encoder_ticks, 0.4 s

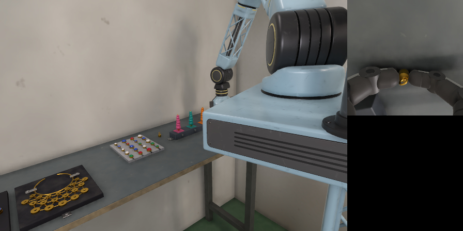R joints 62 54 20 111 -45 23 -155, 482 -425 3, 0 0 -100, -85 53 0, 11, tips 0 -20 157, 30 122 160, 0 14 159, -30 120 161. Torso joints 609. Base. Camera -55 582 457, 62 -72 -31, -77 -63 -7
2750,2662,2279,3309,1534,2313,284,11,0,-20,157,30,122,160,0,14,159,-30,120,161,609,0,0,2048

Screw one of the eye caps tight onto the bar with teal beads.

2780,2615,2325,3329,1543,2352,239,0,0,-16,156,30,108,168,0,9,157,-30,108,170,610,0,0,2048
